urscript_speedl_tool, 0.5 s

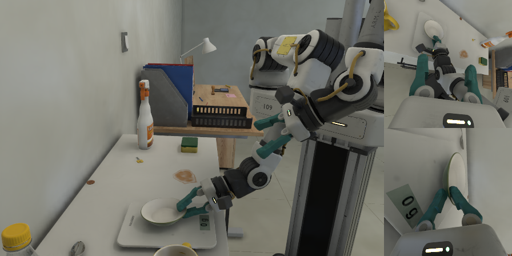R -8 417 620, -88 46 -15, -45 -89 -8, 5. L 153 215 587, -73 61 31, 9 -37 93, 72. Camera 464, 1 32 95, 100 -3 0

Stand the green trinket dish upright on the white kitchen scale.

speedl(in_tool([0.000, -0.015, 0.008, 0.00, 0.00, 0.00]), a=5) # right
rq_move(254) # right
speedl(in_tool([0.000, 0.000, 0.000, 0.00, 0.00, 0.00]), a=5) # left
rq_move(0) # left
